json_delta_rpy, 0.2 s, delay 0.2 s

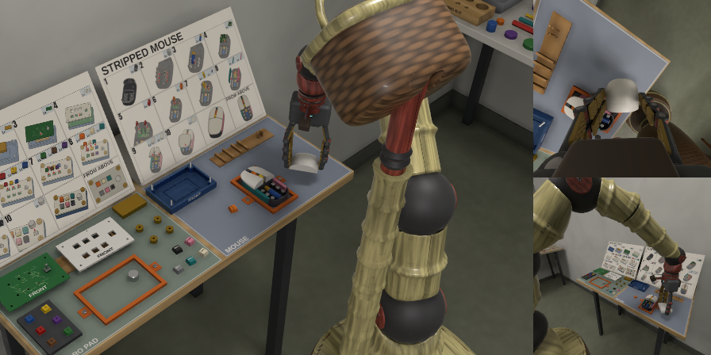R 570 -184 69, -1 0 -100, -71 -71 1, 67. Base. Camera -541 790 1327, 59 -46 -67, -57 -82 6

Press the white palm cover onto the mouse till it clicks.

{"arm": {"position": {"x": -1.4, "y": 11.8, "z": 1.8}, "rotation": {"roll": -0.1, "pitch": 0.0, "yaw": -15.8}, "grip": 0.46}}
